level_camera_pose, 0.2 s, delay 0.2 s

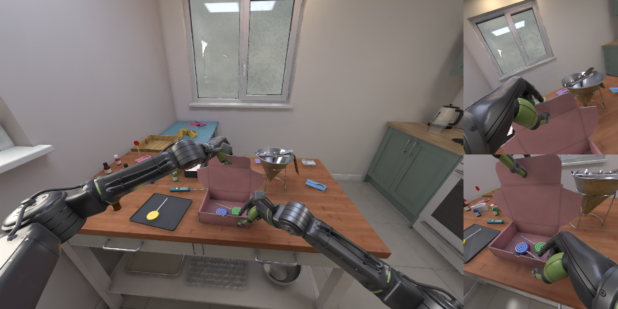R 33 470 404, -65 75 8, 13 0 99, 14, tips 16 26 125, 16 66 126, 6 44 74, -10 40 66, -22 39 60. L -8 299 536, 43 80 41, -12 50 -86, 14, tips 15 -25 124, 15 -65 125, 6 -44 75, -10 -40 66, -22 -39 60. Base. Camera 522, 0 47 88, 100 0 0
R508617351435575508513500599014t500500500i500500500m500500500r500500500l500500500 L498575384543580541488550414014t500500500i500500500m500500500r500500500l500500500 B500500500

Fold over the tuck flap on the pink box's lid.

R508618351435576508513500599003t499508500i501490500r500501500 L498576384543580541488550414005t500494500i501508501
